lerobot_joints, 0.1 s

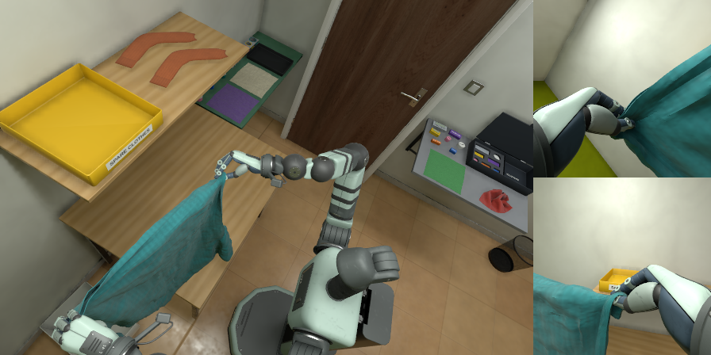R joints 167 36 68 99 55 -3 17, 493 -93 732, 54 62 -56, 84 -38 39, 0, tips 12 33 105, 18 41 105, 4 41 105, -10 39 102. L joints 151 47 71 71 47 0 -60, 614 318 739, 74 -12 -66, -67 -1 -74, 0, tips 12 -31 105, 18 -42 106, 3 -41 106, -11 -38 103. Torso joints 824. Base. Camera 366 316 1429, 1 -55 -83, -93 -32 20
{"right_j1.pos": 166.9, "right_j2.pos": 36.3, "right_j3.pos": 68.4, "right_j4.pos": 99.5, "right_j5.pos": 54.6, "right_j6.pos": -3.4, "right_j7.pos": 17.3, "right_grip.pos": 0, "right_thumb_x.pos": 11.7, "right_thumb_y.pos": 33.1, "right_thumb_z.pos": 104.7, "right_index_x.pos": 18.3, "right_index_y.pos": 40.9, "right_index_z.pos": 105.1, "right_middle_x.pos": 4.0, "right_middle_y.pos": 41.1, "right_middle_z.pos": 105.2, "right_ring_x.pos": -10.2, "right_ring_y.pos": 38.6, "right_ring_z.pos": 102.5, "left_j1.pos": 150.5, "left_j2.pos": 47.4, "left_j3.pos": 70.8, "left_j4.pos": 71.2, "left_j5.pos": 47.0, "left_j6.pos": -0.3, "left_j7.pos": -60.3, "left_grip.pos": 0, "left_thumb_x.pos": 12.5, "left_thumb_y.pos": -31.1, "left_thumb_z.pos": 105.4, "left_index_x.pos": 17.9, "left_index_y.pos": -42.3, "left_index_z.pos": 105.6, "left_middle_x.pos": 3.1, "left_middle_y.pos": -41.3, "left_middle_z.pos": 106.1, "left_ring_x.pos": -10.8, "left_ring_y.pos": -38.1, "left_ring_z.pos": 102.5, "t1.pos": 823.7, "forward.pos": 0.0, "left.pos": 0.0, "turn_left.pos": 0.0}

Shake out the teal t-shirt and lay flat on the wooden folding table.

{"right_j1.pos": 162.5, "right_j2.pos": 35.6, "right_j3.pos": 78.5, "right_j4.pos": 101.5, "right_j5.pos": 59.8, "right_j6.pos": -2.5, "right_j7.pos": 23.9, "right_grip.pos": 0, "right_thumb_x.pos": 18.1, "right_thumb_y.pos": 68.9, "right_thumb_z.pos": 83.7, "right_index_x.pos": 14.7, "right_index_y.pos": 19.6, "right_index_z.pos": 93.0, "right_middle_x.pos": 4.3, "right_middle_y.pos": 30.6, "right_middle_z.pos": 98.7, "right_ring_x.pos": -10.2, "right_ring_y.pos": 38.5, "right_ring_z.pos": 102.5, "left_j1.pos": 148.7, "left_j2.pos": 47.5, "left_j3.pos": 69.7, "left_j4.pos": 66.7, "left_j5.pos": 43.5, "left_j6.pos": -3.6, "left_j7.pos": -65.3, "left_grip.pos": 0, "left_thumb_x.pos": 17.8, "left_thumb_y.pos": -68.9, "left_thumb_z.pos": 83.8, "left_index_x.pos": 15.0, "left_index_y.pos": -18.8, "left_index_z.pos": 92.7, "left_middle_x.pos": 4.9, "left_middle_y.pos": -29.0, "left_middle_z.pos": 98.9, "left_ring_x.pos": -10.7, "left_ring_y.pos": -38.7, "left_ring_z.pos": 102.4, "t1.pos": 823.9, "forward.pos": 0.0, "left.pos": 0.0, "turn_left.pos": 0.0}
